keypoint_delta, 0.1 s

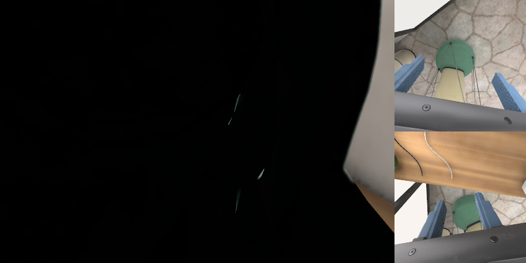R -89 135 447, -11 99 -2, 64 5 -77, 47. L -621 -42 378, 0 100 0, 89 0 -45, 110. Camera 354, 0 33 94, 100 1 0

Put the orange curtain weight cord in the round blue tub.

R488514553507498496479498506 L500500500500500500500500500
